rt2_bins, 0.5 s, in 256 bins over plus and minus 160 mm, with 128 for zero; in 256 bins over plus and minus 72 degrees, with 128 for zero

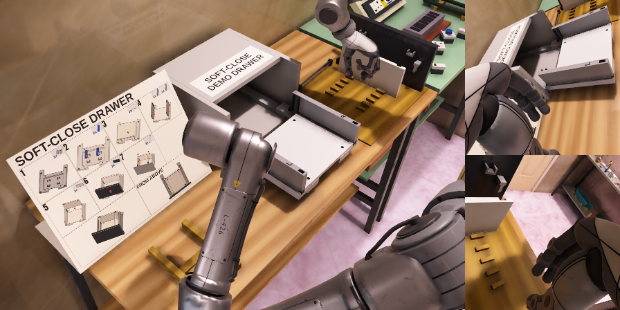R 562 -430 158, 0 2 -100, -84 -55 -1, 23, tips 15 31 134, 25 70 135, 7 71 136, -11 43 71. L 503 193 263, 0 0 -100, -56 83 0, 46, tips 13 -20 134, 25 -82 136, 6 -82 135, -11 -82 131. Base. Camera 66 668 976, 47 -52 -71, -74 -67 0

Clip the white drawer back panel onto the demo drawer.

0 148 36 127 128 128 192 198 128 128 128 128 128 128 128 128 128 128 128 128 128 128 128 128 128 128 142 128 128 128 128 128 128 128 128 128 128 128 128 128 128 128
